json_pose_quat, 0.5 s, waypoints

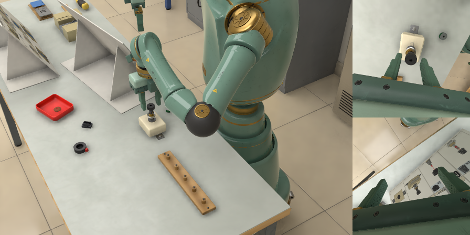R 361 -177 189, 0 0 -100, 0 100 0, 110. L 371 213 104, 0 -1 -100, -95 -31 0, 40. Base. Camera 450 1377 1032, -10 -75 -65, -99 16 -3
{"right": {"position": [0.361, -0.177, 0.189], "rotation": [0.001, 0.000, -1.000, 0.000], "gripper": 0.110}, "left": {"position": [0.371, 0.213, 0.104], "rotation": [0.005, 0.810, -0.586, 0.004], "gripper": 0.040}, "base": [0.000, 0.000, 0.000]}

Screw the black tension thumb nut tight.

{"left": {"position": [0.360, 0.241, 0.170]}}
